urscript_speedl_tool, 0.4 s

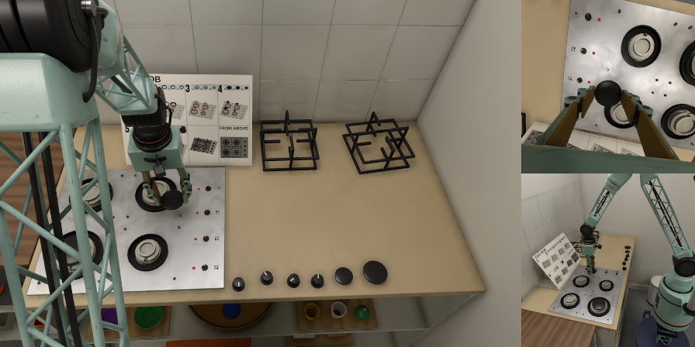R -229 915 627, 2 100 0, -99 2 -11, 67. Camera 1005, 2 79 61, 100 -3 0

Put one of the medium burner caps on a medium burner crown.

speedl(in_tool([-0.085, 0.266, 0.001, 0.00, 0.00, 0.00]), a=5)
rq_move(166)
